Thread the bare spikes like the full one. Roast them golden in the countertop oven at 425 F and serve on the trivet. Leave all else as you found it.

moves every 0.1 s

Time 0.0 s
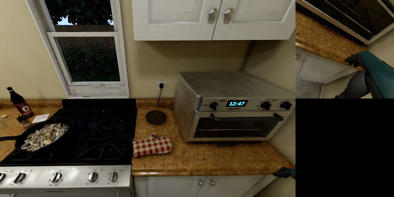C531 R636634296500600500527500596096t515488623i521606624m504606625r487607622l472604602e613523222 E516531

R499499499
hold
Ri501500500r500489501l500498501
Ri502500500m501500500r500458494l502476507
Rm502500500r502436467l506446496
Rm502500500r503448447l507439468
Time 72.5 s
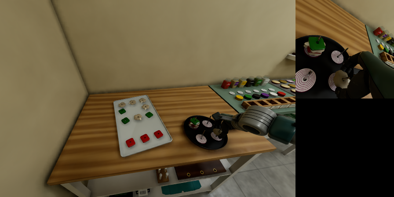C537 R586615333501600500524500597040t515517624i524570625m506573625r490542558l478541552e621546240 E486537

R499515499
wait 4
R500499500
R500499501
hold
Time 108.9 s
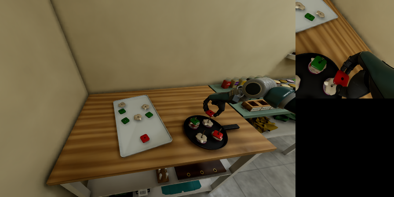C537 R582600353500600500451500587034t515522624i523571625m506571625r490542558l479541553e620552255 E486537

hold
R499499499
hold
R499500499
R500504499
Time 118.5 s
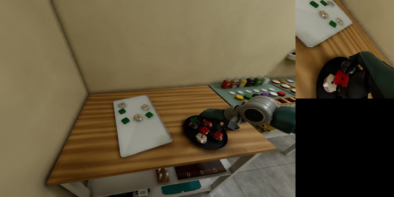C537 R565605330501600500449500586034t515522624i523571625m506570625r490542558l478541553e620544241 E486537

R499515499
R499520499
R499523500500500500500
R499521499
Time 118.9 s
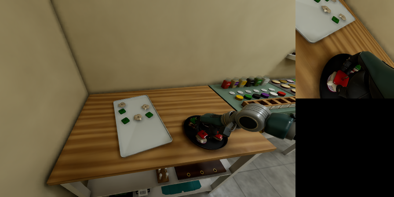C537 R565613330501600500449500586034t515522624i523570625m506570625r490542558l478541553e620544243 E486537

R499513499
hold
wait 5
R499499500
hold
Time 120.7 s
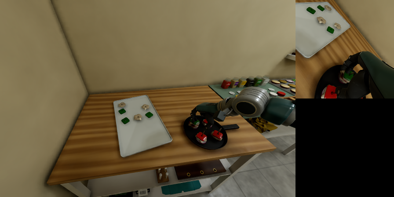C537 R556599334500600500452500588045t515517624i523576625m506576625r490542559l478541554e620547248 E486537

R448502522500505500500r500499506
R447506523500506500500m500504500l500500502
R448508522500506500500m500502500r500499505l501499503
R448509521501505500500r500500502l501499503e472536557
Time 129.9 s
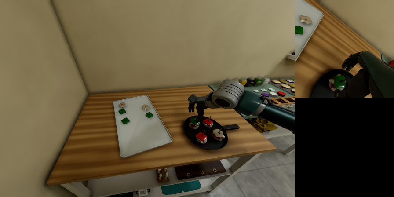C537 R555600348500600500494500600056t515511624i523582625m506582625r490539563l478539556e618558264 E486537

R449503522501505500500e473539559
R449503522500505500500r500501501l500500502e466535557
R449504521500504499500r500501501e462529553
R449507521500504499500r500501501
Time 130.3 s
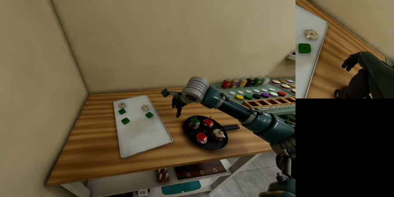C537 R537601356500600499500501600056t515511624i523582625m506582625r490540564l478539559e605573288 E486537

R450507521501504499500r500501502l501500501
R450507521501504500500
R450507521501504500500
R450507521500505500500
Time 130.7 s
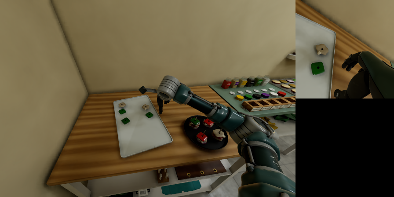C537 R517604366500600500506500600056t515511624i523582625m506582625r490540566l479539559e586580305 E486537

R450506522500505500500
R450507521501504500500
R451506521501504500500e451500521
R451507521501505500500e449498518
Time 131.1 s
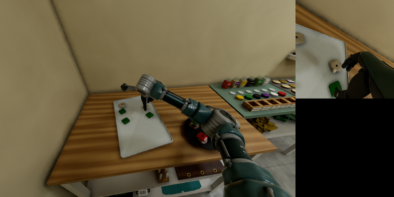C537 R497607375500600499513501599056t515511624i523582625m506582625r490540566l479539560e565583316 E486537

R451506522501505500500e447497515
R450507521501504500500e446497511
R450507521501504500500e444493509
R450506522501504500500
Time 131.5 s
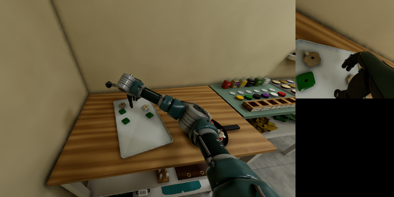C537 R474611386501600499520501598056t515511624i523582625m506582625r490540566l479539560e543581321 E486537

R452506521501505500500
R454506520501504500500
R462505516501503500500
R472504512501502501500
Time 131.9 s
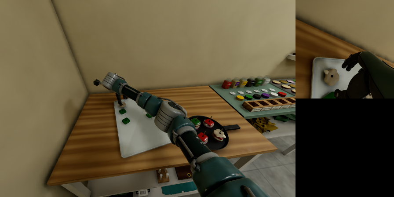C537 R458613394501600499525501597056t515511624i523582625m506582625r490540566l479539560e520576320 E486537

R485502506501502501500
hold
hold
R501499499
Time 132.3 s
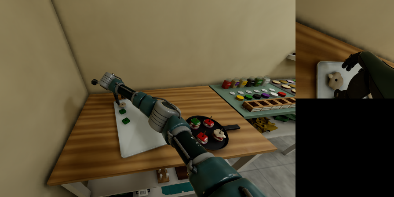C537 R455614395500600500527500596056t515511624i523582625m506582625r490540566l479539560e514574319 E486537

R500501499
R499510500
R497520500
R497524500
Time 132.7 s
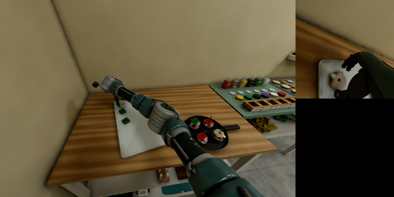C537 R454619396500600499527500596056t515511624i523582625m506582625r490540566l479539560e513576318 E486537

R498520499
R500512499
hold
hold
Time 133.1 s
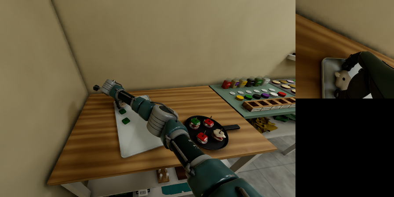C537 R454623396500600500527500596056t515511624i523582625m506582625r490540566l479539560e512578318 E486537

R500500499t500503500i500497500m500498500
Rt500505500i500495500m500495500
Rt500505500
Rt500505500i500495500m500495500
Rt500504500i500495500m500496500
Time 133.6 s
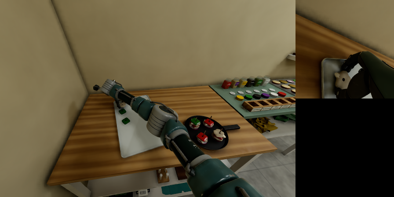C537 R454623396500600500527500596048t515515624i523578625m506577625r490540566l479539560e512578318 E486537

R500500498t500499500i500495500m500500501
Ri500495500m500501500
Ri500495500
Ri500495500
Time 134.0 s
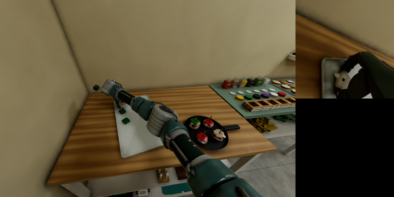C537 R454623396500600500527500596046t515515624i524573626m506577625r490540566l479539560e512578318 E486537

Ri500494500
R500499498i500494500
R500496498i500494500
R502483498t500506500i500498500m500498500r500500499
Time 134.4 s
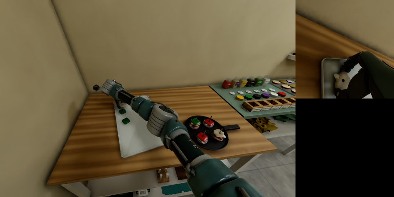C537 R454623396500600500527500596045t515513624i524568626m506577625r490540566l479539560e512578318 E486537

R506470497t501511499i499498499m500496499r500500497l500500497
R522468491e529493510
R539476485t501508499i499495498m500497499r500500497e549502511
R552484483t500506500i500494499m500497500r500500497l500500498e560508508
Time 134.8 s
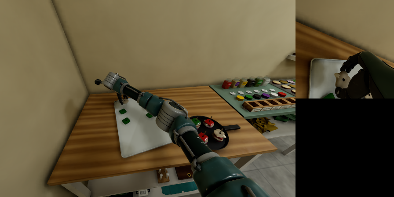C537 R460613394500600500527500596041t515517624i524570626m506575625r490540564l479539557e524576321 E486537

R555490481l500500498e559510503
R555493481t500507499r500500497l500501498
R554493481t501508499i499495499l500501498
R554493480r500501498l500501498
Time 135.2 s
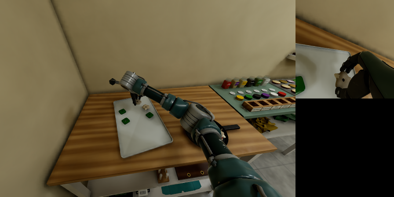C537 R485608386500600501527499596040t515517625i524569626m506574625r490540560l478540554e548580320 E486537

R555493480r500501498l500501498
R555493481499499500500e553500485
R555493481e553496482
R554493481r499501499
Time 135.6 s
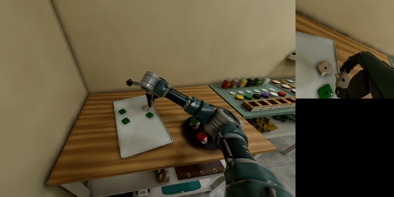C537 R507605378500600500526500597040t515517625i524569626m506574625r490541558l478541552e570581314 E486537

R554493481
R554492481
R555492481t501505499m500499500
R554492481r500500501l501499501
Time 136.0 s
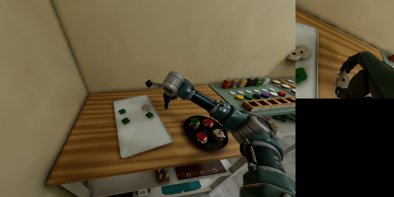C537 R530602371500600500526500597040t515517624i524569626m506574625r490542558l478541552e589579303 E486537

R554493482
R554494482i499496499r500500502
R555495481
R555496480
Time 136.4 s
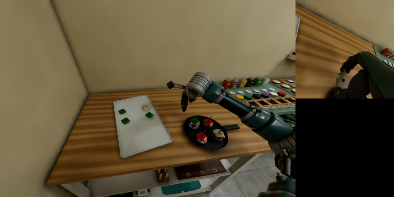C537 R552600363500600500526500597041t515517624i523569626m506575625r490542559l479540553e606572286 E486537

R555498481
R554500481
R551501482
R542501485
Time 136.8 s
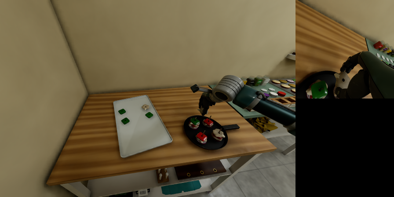C537 R574600356500600500525500597041t515517624i523569626m506575625r490542560l479540553e617559266 E486537

R532501489
R517500494
R506499497
hold
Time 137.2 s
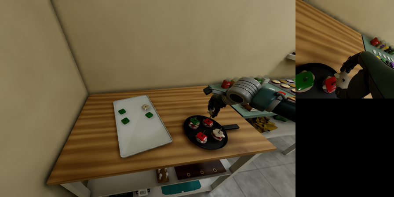C537 R583600353500600500525500597041t515517624i523569626m506575625r490542560l479540553e619552258 E486537

hold
R499505500500499500500
R500510501
R500513501
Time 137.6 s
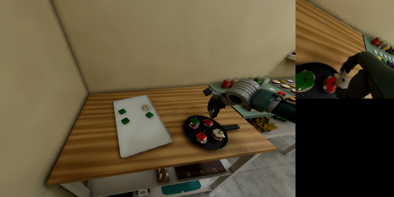C537 R583602354500600500524500597041t515517624i523569626m506575625r490542560l479540553e619553258 E486537

R500512500
R499513499
R499515499
R499520499
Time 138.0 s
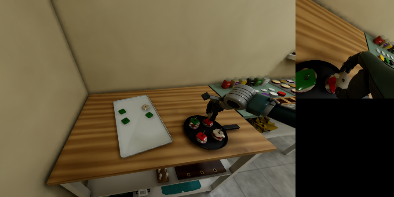C537 R583607354500600500525500597041t515516624i523569626m506574625r490542560l479540553e619553259 E486537

R500522499
R500515499
hold
R499500499
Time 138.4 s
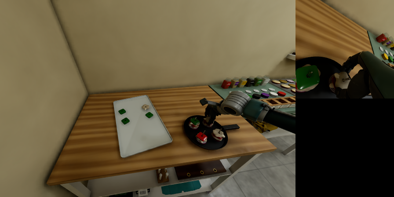C537 R583614354500600500524500597041t516516624i523568626m506574625r490542560l479540553e619554259 E486537

hold
Rt501505500i500497500
R499498499t500502500i500499500
R499495499t500499500i500501500m500501500
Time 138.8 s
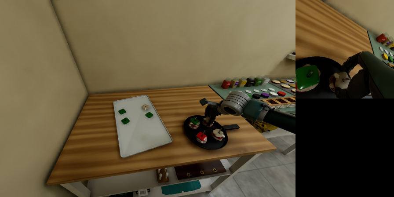C537 R583614354500600500525500597041t516516624i524569626m506574625r490542560l479540553e619554259 E486537

R499482499t500499500i500501500m500502500
R497470500t500498500i500502500m500503500
R486463504500502500500t500498500i500503500m500503500
R471467510500503500500t500495500i500507500m500505500r500500501l500500501
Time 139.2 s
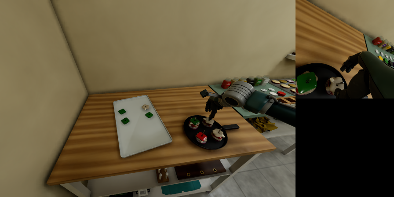C537 R581604355500600500525500597046t515514624i524571626m506577625r490542560l479540553e619554260 E486537

R457480516500504500500i500511500m500505500r500499503l500499503
R449493519500504500500t500499500r500499505l500499504e479537550
R445501520500505500500l501499504e472534553
R444503520500505499500r500499503e466528553
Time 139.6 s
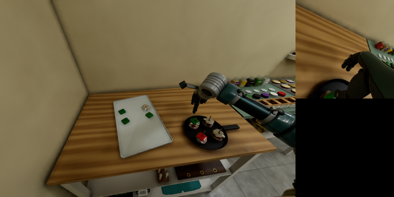C537 R560600363500600500532500595056t515511624i524582626m506582625r490541564l479539558e611569279 E486537

R445506519500505499500r500500502l500500502
R446508519500504500500r500500501l500500501
R446511519500504500500r500500501
R446511519501505500500
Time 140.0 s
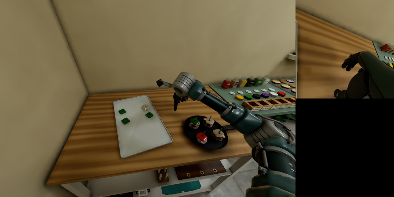C537 R541603371500600499537501593056t515511624i524582626m506582625r490540566l478539559e594578299 E486537

R446511519501505499500
R447511519501505500500
R447511519500505500500e451505527
R447511518500505500500
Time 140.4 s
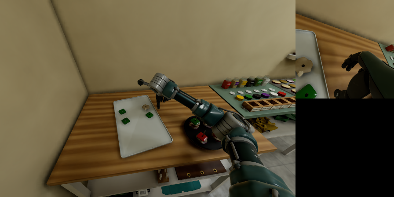C537 R517609380500600499545501589056t515511624i524582626m506582625r490540566l479539559e574583312 E486537

R448510518501504500500
R450511518501504500500
R458509515501504500500
R469506510
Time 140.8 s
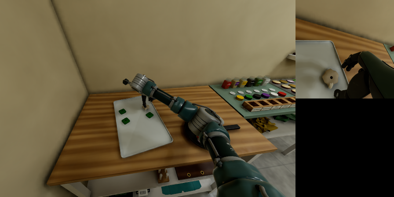C537 R498613387500600499550501587056t515511624i524582626m506582625r490540566l479539559e554583319 E486537

R484502505501501500500
R495500501
hold
hold
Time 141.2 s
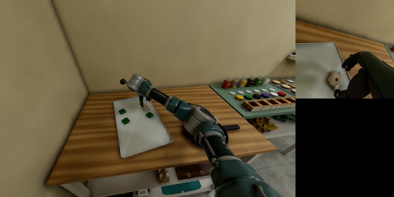C537 R496613389500600500550500586056t515511624i524582626m506582625r490540566l479539559e549583319 E486537

hold
hold
R499510501
R499521502500501500500
R499525502
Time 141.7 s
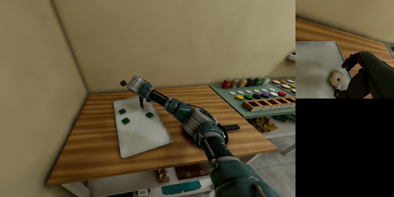C537 R496618389500600500551500586056t515511624i524582626m506582625r490540566l479539559e549585319 E486537

R499520500
R499511499
hold
hold
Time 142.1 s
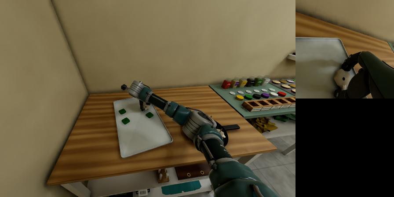C537 R495623390500600500551500586056t515511624i524582626m506582625r490540566l479539559e548587318 E486537

R499500499t500503500i500497500m500497500
R499499499t500505500i500495500m500495500
Rm500495500
Rt499505500i500495500m500495500
Rt499504500i500494500m500495500
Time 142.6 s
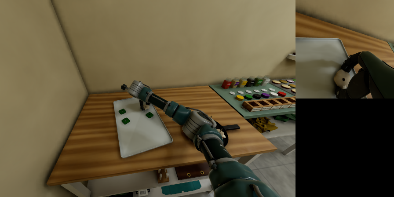C537 R495623390500600500551500586046t515516624i524578626m506576625r490540566l479539559e548587318 E486537

Rt500504500i500494500m500495500
Rt500499500i500494500m500500499
Ri500493500m500501500
Rt500502499i500498499m500498499
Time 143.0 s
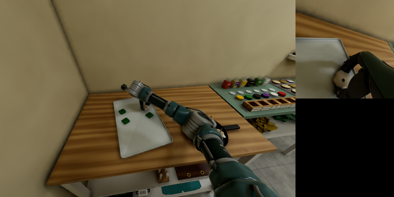C537 R495623390500600500551500586043t515516625i524573626m506575625r490540566l479539559e548587318 E486537

Rt501509499i500497499m500496500r500500498l500500499
R500498498t501511499m500495499r500500497l501500497
R500495498t501509499
R501484498i499496499r500500497l501501497e502490503
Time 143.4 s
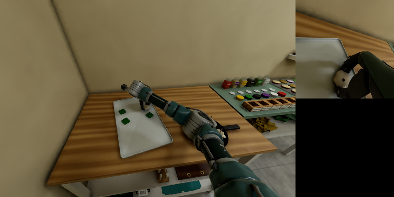C537 R496622390500600500551500586040t515518624i524572626m506573625r490540563l479539557e548587318 E486537

R503473496m500496499r500500497l501501498
R514468487500497500500l500500498
R527472476500494500500r500500497l500500498
R537479469500492500500
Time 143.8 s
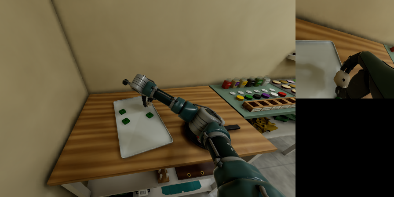C537 R499613386500600500549500587039t515518624i524572625m506573625r490540561l479540555e557583318 E486537

R540485466500491500500
R540490464499491500500r500501498l500501499
R540490464499492500500e552495476
R540490464499492500500e553491472
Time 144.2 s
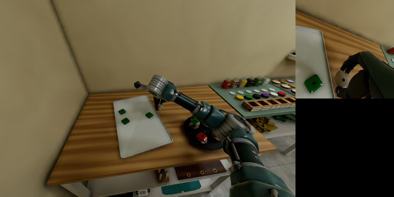C537 R517606371500600500537500593039t515519624i524571625m506573625r490541558l478540553e577583310 E486537

R541489465499491500500r500501499l500501499
R541489465499491500500
R541490464499491500500
R541491464500492500500
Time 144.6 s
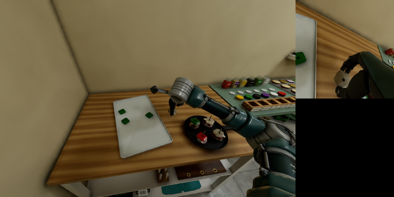C537 R534602357500600500525500597039t515519624i524571625m506573625r490542557l478541552e598578295 E486537

R541492464500492500500
R541494464499491500500
R541496464499491500500
R540499465500492500500
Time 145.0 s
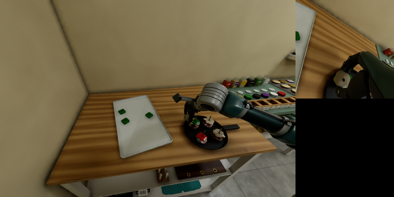C537 R551600342501600500513500599039t515519624i524571625m506573625r490542557l478541552e615563271 E486537

R538500467500492500500
R532501472500493501500e507451438
R524500479500495501500
R513500489
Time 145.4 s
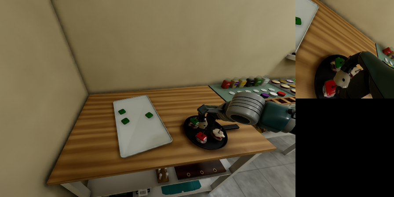C537 R564600331500600500503500600039t515519624i524571625m507573625r490542557l478541552e620544247 E486537

hold
R499500500
hold
R499500499
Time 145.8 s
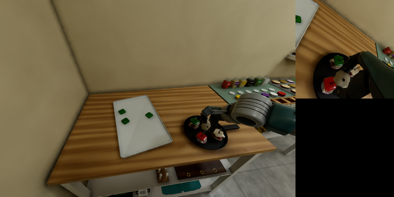C537 R565600330500600500502500600039t515519624i524571625m507573625r490542557l478541552e620542244 E486537

R498505499
R497510500
R497512500
R498512500
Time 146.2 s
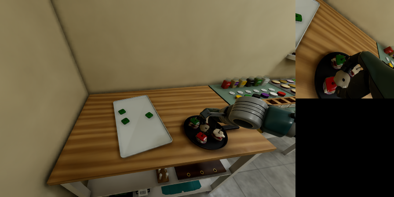C537 R565604331500600500502500600039t515519624i524571625m506573625r490542557l478541552e620543245 E486537

R499513499
R499518499
R500521500t499506499i500497500
R500523500
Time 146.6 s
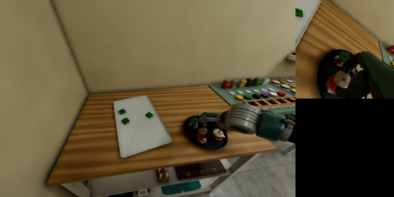C537 R565610331500600500502500600039t516518624i524571625m506572625r490542557l478541552e620544247 E486537

R500516499t498505500i500499500m500498500l501500501
Rr500500501l501499501
Rt499506500
Rt499507499m500498499
